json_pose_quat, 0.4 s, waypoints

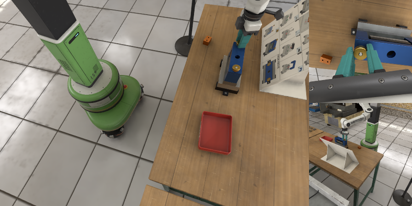R 827 173 980, 1 1 -100, 44 -90 0, 28. Base. Camera 796 -507 1561, -27 40 -87, 90 43 -8
{"arm": {"position": [0.827, 0.173, 0.980], "rotation": [0.003, -0.974, -0.225, -0.003], "gripper": 0.028}, "base": [0.000, 0.000, 0.000]}

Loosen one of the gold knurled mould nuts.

{"arm": {"position": [0.826, 0.171, 0.980], "rotation": [-0.002, -0.751, -0.660, -0.001], "gripper": 0.000}}
